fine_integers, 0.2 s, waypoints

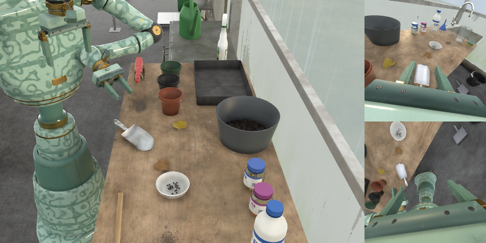R 437 -90 443, 0 0 -100, 0 -100 0, 110. L 348 138 182, 91 -3 -41, -4 -100 -1, 50. Camera 1295 -531 872, -56 59 -58, 72 69 1
43695,-8952,44288,31413,2,-19,11000,34757,13787,18151,26316,-653,16975,4977

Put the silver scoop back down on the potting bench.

done
